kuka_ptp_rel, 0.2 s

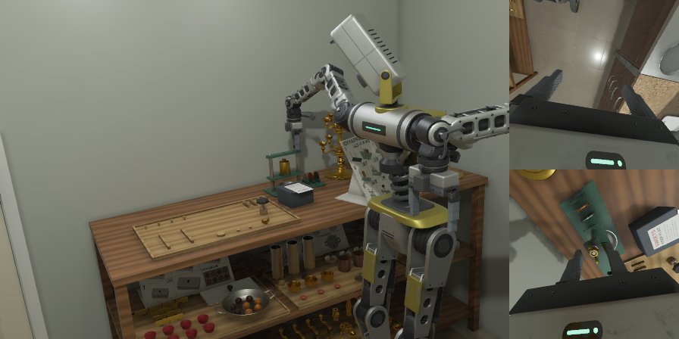R joints 37 125 -100 65 -34 61 118, -3 -734 206, 0 0 -100, 28 96 0, 43. L joints 33 114 -30 118 110 -85 15, 286 442 299, 0 0 -100, 0 100 0, 110. Torso joints 487. Base. Camera 1091 1279 774, -38 -88 -28, -90 42 -9

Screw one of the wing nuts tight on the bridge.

R: PTP_REL {A1 4.13, A2 0.16, A3 0.34, A4 -0.44, A5 -4.57, A6 1.65, A7 -21.98}
L: PTP_REL {A1 -0.06, A2 -0.05, A3 0.11, A4 0.01, A5 -0.02, A6 -0.05, A7 0.08}
